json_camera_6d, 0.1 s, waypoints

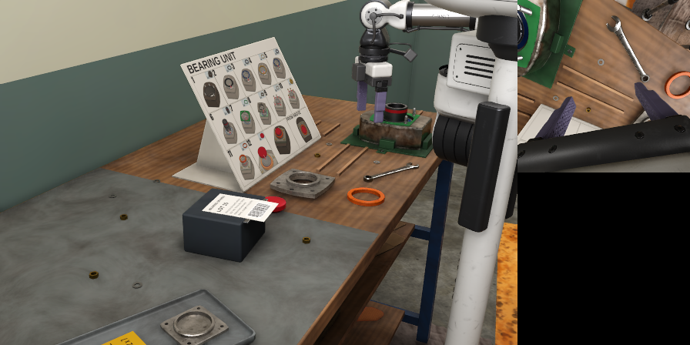R 263 -145 1356, 1 92 38, 22 37 -90, 92. Base. Camera 1360, 0 -93 -38
{"arm": {"position": [0.263, -0.145, 1.356], "rotation": [0.976, -0.087, 0.198, 0.216, 0.371, -0.903], "gripper": 0.092}, "base": [0.000, 0.000, 0.000]}

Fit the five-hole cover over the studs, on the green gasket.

{"arm": {"position": [0.225, -0.127, 1.333], "rotation": [0.921, -0.143, 0.363, 0.390, 0.345, -0.854], "gripper": 0.092}, "base": [0.000, 0.001, 0.000]}
